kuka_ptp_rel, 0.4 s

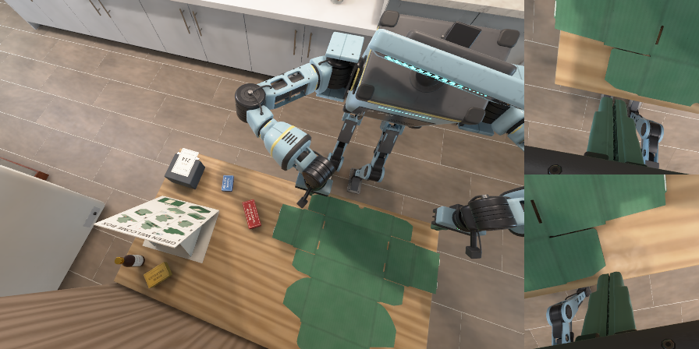R joints 130 48 -97 113 -84 88 -116, 471 -216 911, 0 0 -100, 1 -100 0, 0. L joints 132 43 -90 110 -79 94 -113, 476 187 966, 0 -1 -100, 0 -100 1, 1. Torso joints 360. Base. Camera 742 -244 1771, -31 -18 -94, -33 94 -7

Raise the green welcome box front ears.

R: PTP_REL {A1 -0.06, A2 -0.09, A3 -0.01, A4 -0.14, A5 -0.03, A6 -0.03, A7 -0.05}
R: GRIP(0.4)
L: PTP_REL {A1 -4.94, A2 4.87, A3 -2.09, A4 2.96, A5 -5.45, A6 -3.65, A7 -2.36}
L: GRIP(0.0)
